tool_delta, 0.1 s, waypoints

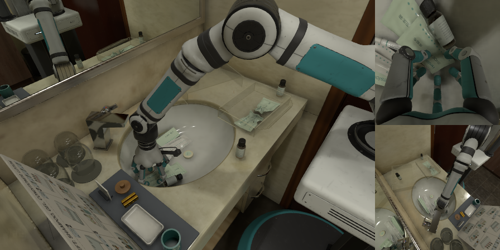R -158 721 515, -3 99 -11, -83 -9 -54, 55, tips 0 -36 146, 34 -11 147, 21 29 146, -21 29 146, -34 -11 146. Base. Camera 1416, -2 68 74, 100 4 0

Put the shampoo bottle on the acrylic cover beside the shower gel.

R500500506500500500501t500501500i500500500m500500500r501500500l500500500 B500500500
